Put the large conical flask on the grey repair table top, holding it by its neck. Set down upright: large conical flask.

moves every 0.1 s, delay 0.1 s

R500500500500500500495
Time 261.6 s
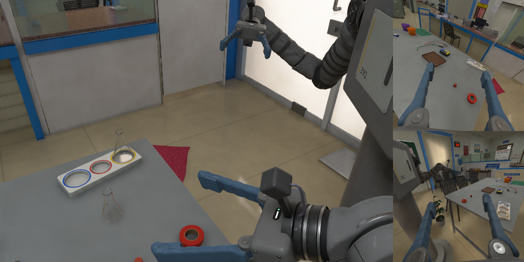C534 R537586485476509403403490523124e619624523 L494592331416531545544490589124e617609273

R494502497501502499500
R485504493503506496491
R474507488505510493500
R464510483506514491486
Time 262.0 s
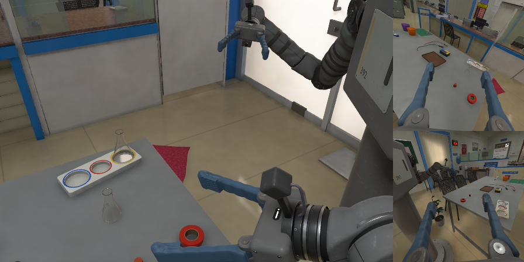C534 R534587484473511404404492526122e618624523 L494592331416531545544490589124e617609273

R456513479507517489500e482508490
R452514478508519488495e478507490
R451514478509519488500e475505491
R450514478509520488496
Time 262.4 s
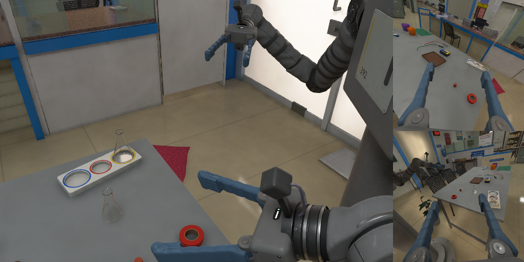C534 R520591477459524412409501542105e613626520 L494592331416531545544490589124e617609273

R450515478509520488500
R450515478509520488495
R451515478509520488500e463496496
R451515478509520488495e459494495
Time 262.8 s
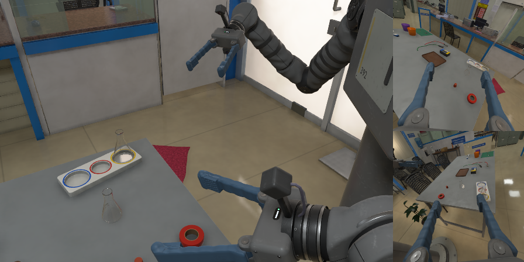C534 R501597469445541427423509563096e600626519 L494592331416531545544490589124e617609273

R451516479509521488500e455492494
R451517479510521488496e453486497
R452517480510521488500e451478502
R452518480510520488495e449470507
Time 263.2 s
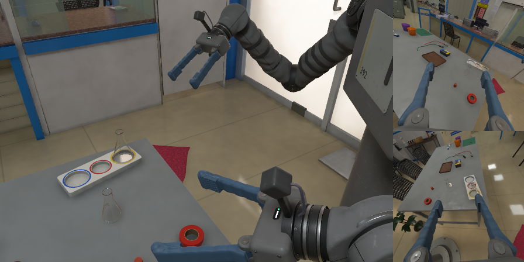C534 R487602462438554443438511578087e589624517 L494592331416531545544490589124e617609273

R453520481509520488500e447465507
R453522481509520487496e445460504
R454523482509520487500e443450504
R454525483509520488495e442440504
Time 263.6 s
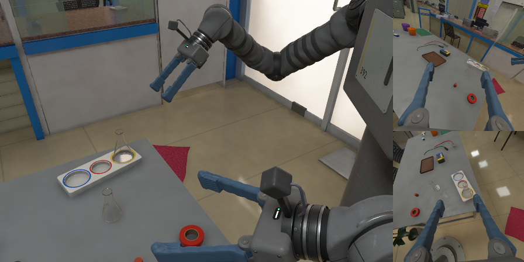C534 R472609455437569463458510590078e571613519 L494592331416531544544490589124e617609273

R456527487509520488500e444437499
R459530490509519488495e447441489
R465529494508517489500e456454482
R473526498507514492500e466467480
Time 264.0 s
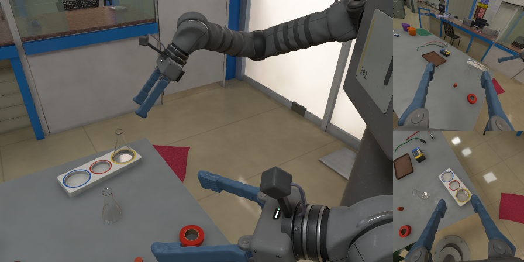C534 R457618450442580484480505598068e553594518 L494592331416531544544490589124e617609273

R483519500505510494500e478480484
R491510501
R496504500
hold
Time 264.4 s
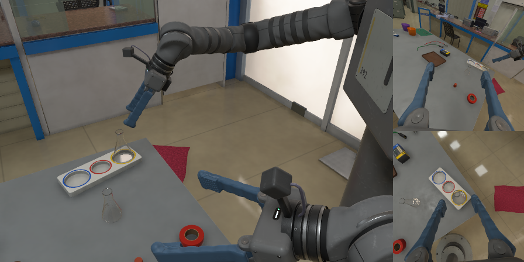C534 R452623450446584495491500600068e544586513 L494592331416531545544490589124e617609273

hold
hold
R495507498e498498498
R490515496e496496496
R484525495e493495493
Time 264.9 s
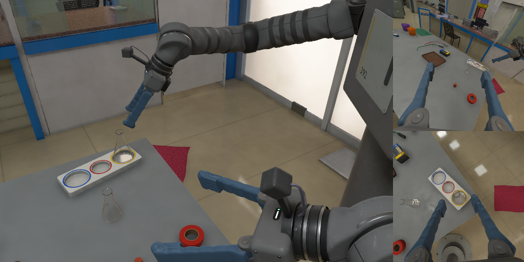C534 R451625449446584495491500600068e543585512 L494591331416531545544490589124e617609273

R480531495e492495490
R481531496e492495490
R483527497500500500476e492495491
R486522498e494496492
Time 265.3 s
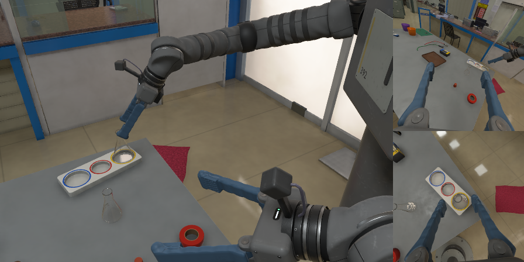C534 R445633448446584495491500600068e540584509 L494592331416531545544490589124e617609273

R489517499e495497494
R493511500
hold
hold
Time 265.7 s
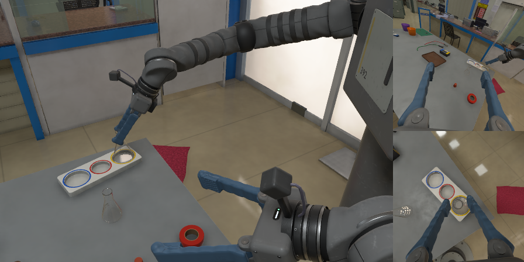C534 R441639448446584495491500600044e539582506 L494592331416531545544490589124e617609273

R500500500500500501467
R500500500
hold
hold
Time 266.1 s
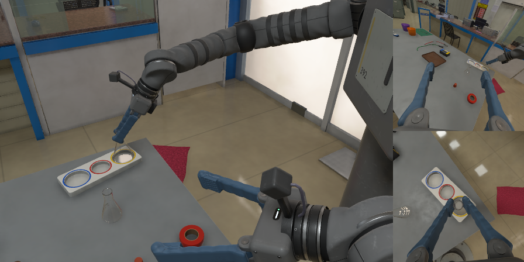C534 R441640447446584495491500600020e539583506 L494591331416531545544490589124e617609273

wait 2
R499494500
R499488500e497487503
R500479500e495478505
R500473500
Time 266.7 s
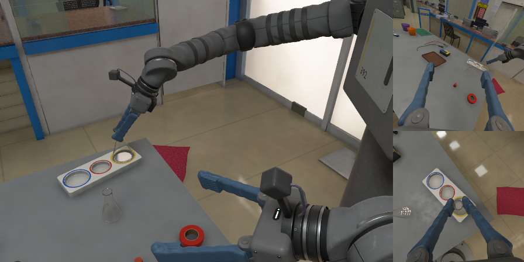C534 R441638447446584495491500600020e538581507 L494592331416531545544490589124e617609273

R500471500
R500474500
R500482500
hold
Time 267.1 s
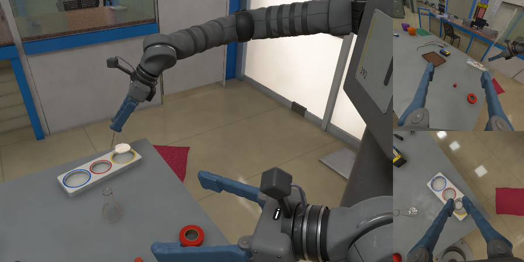C534 R441629447446584495491500600020e537574508 L494592331416531545544490589124e617609273

hold
hold
hold
R507498492500498500500
R516497482500496500500
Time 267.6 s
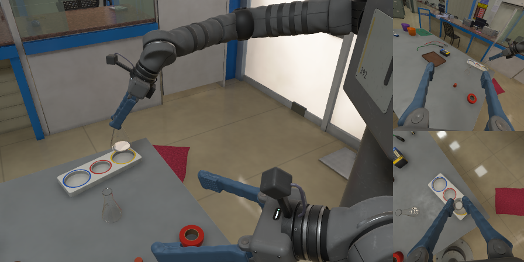C534 R441627447446584495491500600020e537573508 L494592331416531545544490589124e617609273

R527496468500494500500
R535497457500492499500
R541502450500491499500
R543508448500490499500e496500492
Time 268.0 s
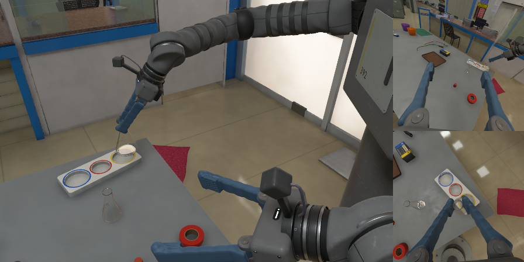C534 R448626439446584492485500599020e537573508 L494592331416531545544490589124e617609273

R538519455500491500500e496501492
R529527465500492500500e498506492
R518532479
R510531489
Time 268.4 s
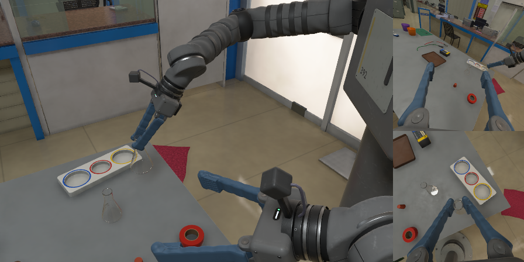C534 R461631424447584487475499597020e535574506 L494592331416531545544490589124e617609273

R504525497
R501518499
R500511500
hold
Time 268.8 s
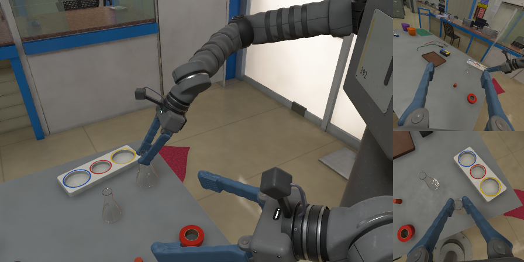C534 R463640421448584486473500596020e536578504 L494591331416531545544490589124e617609273

hold
hold
R500501500499500500525
hold
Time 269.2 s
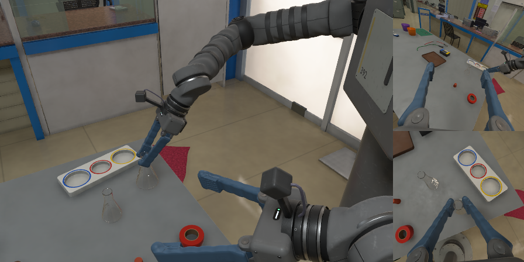C534 R463641421448584486473499596020e536579504 L494592331416531545544490589124e617609273

hold
hold
hold
hold
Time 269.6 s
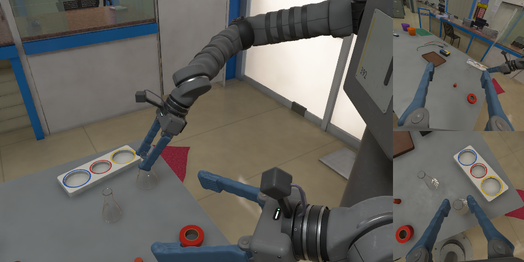C534 R463641421448584485473500596045e536579504 L494592331416531545544490589124e617609273

R503495501500500500519
R508485502
R514472504500500500523
R521459506
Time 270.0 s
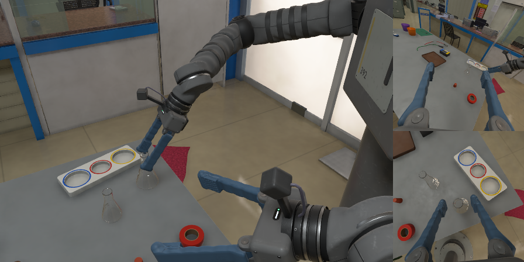C534 R464639421447584485473500596070e536579505 L494592331416531545544490589124e617609273

R526449507500500499524
R530444508
R529445508501500499524
R525452507
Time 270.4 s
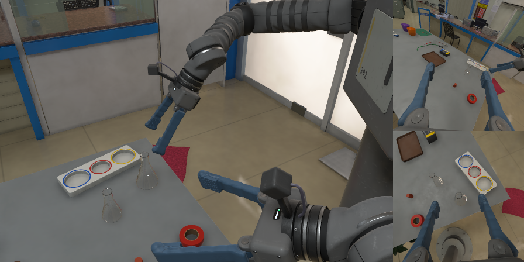C534 R473622424447584485473501596109e537570511 L494592331416531545544490589124e617609273

R518465505
R510480503
hold
hold
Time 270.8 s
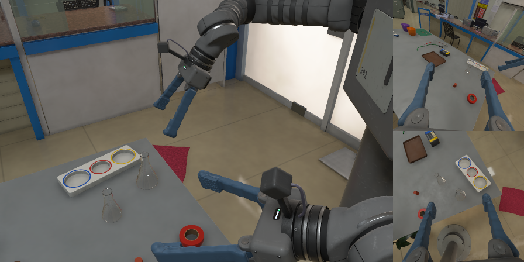C534 R479611425448584486473500596124e538561514 L494592331416531545544490589124e617609273

hold
R500500500
hold
hold
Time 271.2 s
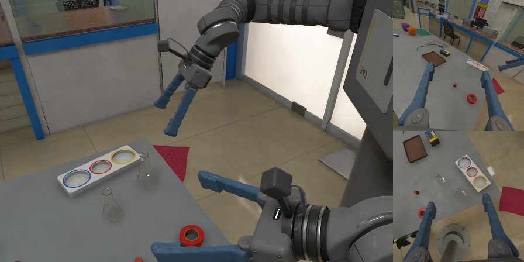C534 R479611425448584486473500596124e538561514 L494592331416531545544490589124e617609273

hold
hold
hold
hold
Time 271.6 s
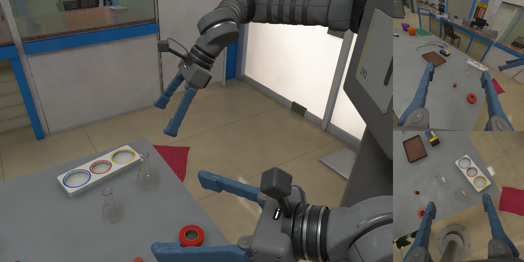C534 R479611425448584486473500596124e538561514 L494592331416531545544490589124e617609273

done
